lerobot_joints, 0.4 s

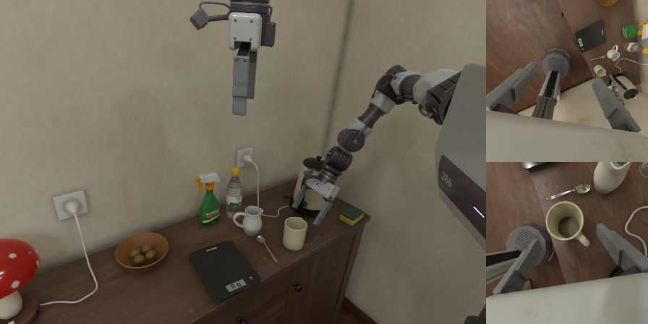R joints -40 87 -19 104 -6 3 -126, 314 -445 127, 40 32 -86, 63 -78 0, 104. L joints 150 -16 -147 73 -16 74 -159, 511 -65 620, 0 0 -100, 0 -100 0, 104. Torso joints 921. Camera 443 465 754, 11 -89 -44, -99 -14 5
{"right_j1.pos": -40.0, "right_j2.pos": 87.4, "right_j3.pos": -19.4, "right_j4.pos": 104.3, "right_j5.pos": -6.2, "right_j6.pos": 3.1, "right_j7.pos": -126.0, "right_grip.pos": 100, "left_j1.pos": 150.1, "left_j2.pos": -15.6, "left_j3.pos": -146.6, "left_j4.pos": 72.5, "left_j5.pos": -16.3, "left_j6.pos": 73.6, "left_j7.pos": -159.4, "left_grip.pos": 100, "t1.pos": 920.7}

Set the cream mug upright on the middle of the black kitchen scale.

{"right_j1.pos": -19.5, "right_j2.pos": 68.7, "right_j3.pos": -22.8, "right_j4.pos": 94.0, "right_j5.pos": -26.0, "right_j6.pos": -0.4, "right_j7.pos": -138.8, "right_grip.pos": 100, "left_j1.pos": 149.9, "left_j2.pos": -15.6, "left_j3.pos": -146.8, "left_j4.pos": 72.4, "left_j5.pos": -16.2, "left_j6.pos": 73.7, "left_j7.pos": -159.5, "left_grip.pos": 100, "t1.pos": 920.7}
